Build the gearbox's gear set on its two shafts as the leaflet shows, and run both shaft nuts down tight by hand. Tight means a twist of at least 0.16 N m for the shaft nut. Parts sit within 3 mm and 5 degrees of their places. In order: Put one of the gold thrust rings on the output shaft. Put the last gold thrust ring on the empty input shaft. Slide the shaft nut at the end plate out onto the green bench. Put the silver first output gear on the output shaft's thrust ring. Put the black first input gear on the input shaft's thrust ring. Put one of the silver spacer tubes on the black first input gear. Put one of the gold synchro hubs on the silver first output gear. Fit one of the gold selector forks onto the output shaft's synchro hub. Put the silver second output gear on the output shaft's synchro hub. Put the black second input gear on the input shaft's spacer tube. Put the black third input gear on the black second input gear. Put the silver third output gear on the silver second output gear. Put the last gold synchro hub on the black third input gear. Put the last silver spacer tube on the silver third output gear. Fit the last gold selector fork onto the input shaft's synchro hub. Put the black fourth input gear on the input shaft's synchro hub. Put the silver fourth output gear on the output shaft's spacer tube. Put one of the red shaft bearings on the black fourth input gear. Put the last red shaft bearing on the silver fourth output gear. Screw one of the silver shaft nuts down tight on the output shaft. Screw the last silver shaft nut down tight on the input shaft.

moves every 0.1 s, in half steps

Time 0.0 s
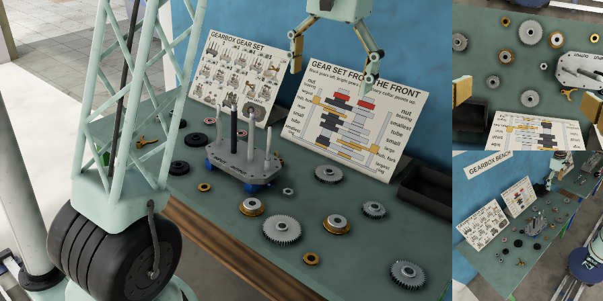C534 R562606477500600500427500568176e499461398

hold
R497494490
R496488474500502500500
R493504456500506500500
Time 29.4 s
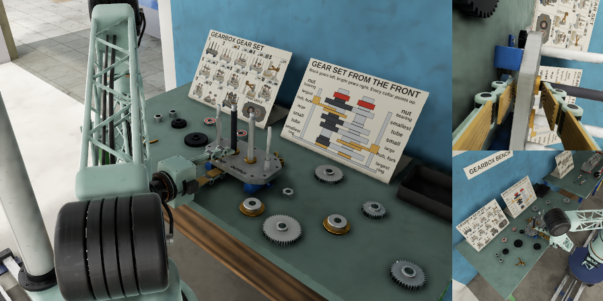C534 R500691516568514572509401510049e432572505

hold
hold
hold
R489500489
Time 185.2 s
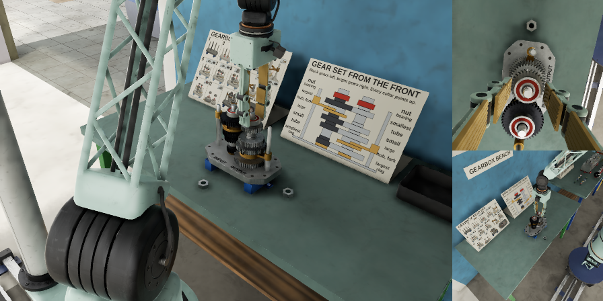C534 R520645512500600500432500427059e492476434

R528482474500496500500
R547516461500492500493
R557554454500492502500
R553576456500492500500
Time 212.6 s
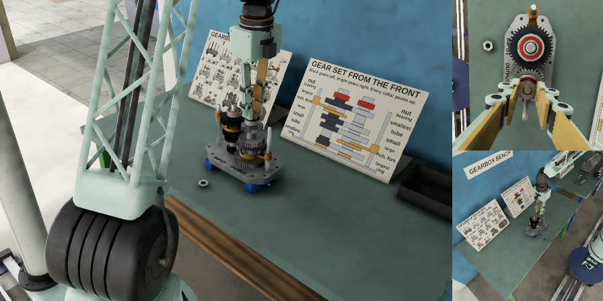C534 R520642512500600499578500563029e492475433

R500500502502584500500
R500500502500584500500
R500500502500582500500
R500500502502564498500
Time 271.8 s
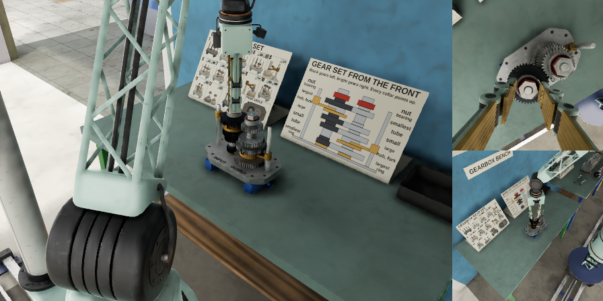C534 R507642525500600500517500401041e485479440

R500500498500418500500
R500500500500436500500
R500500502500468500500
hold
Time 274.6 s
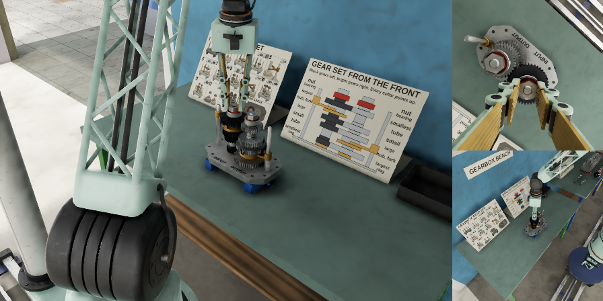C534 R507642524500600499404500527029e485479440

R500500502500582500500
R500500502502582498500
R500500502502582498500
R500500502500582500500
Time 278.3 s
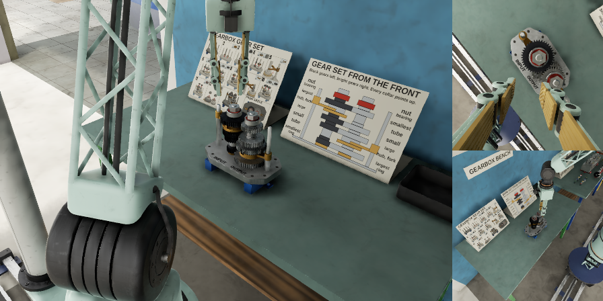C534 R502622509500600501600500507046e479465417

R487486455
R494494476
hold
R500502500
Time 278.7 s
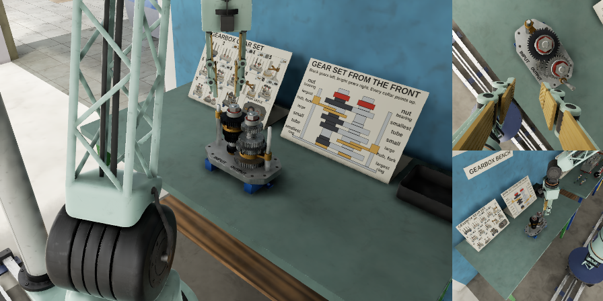C534 R501620503500600501600500507046e478463412

R500502500
hold
hold
hold
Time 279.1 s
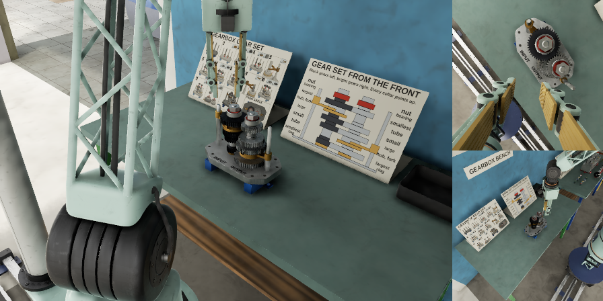C534 R501621503500600500600500507046e478463413

hold
hold
hold
hold
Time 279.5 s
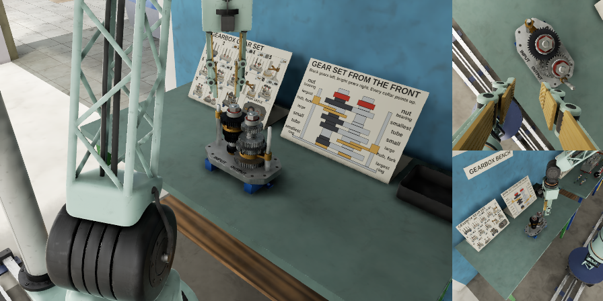C534 R501621502500600500600500507046e478463413

hold
hold
hold
hold
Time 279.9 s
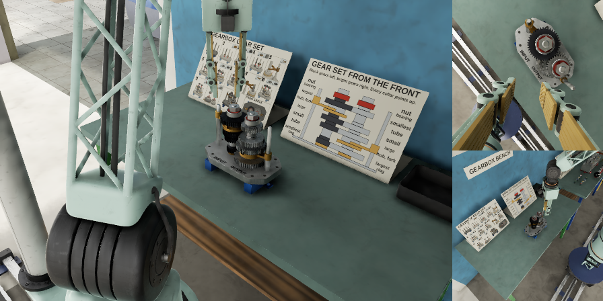C534 R501621503500600500600500507046e478463413

done
